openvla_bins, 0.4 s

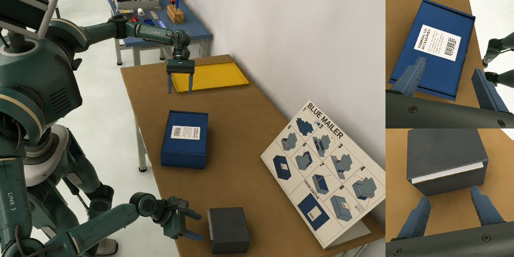R 16 304 952, 73 46 50, 8 67 -74, 60. L -51 -151 1238, -3 100 2, -100 -3 -4, 70. Base. Camera 1763, 4 -75 -66

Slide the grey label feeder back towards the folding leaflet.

135 139 137 127 129 129 139 128 128 128 128 128 128 161 128 128 128
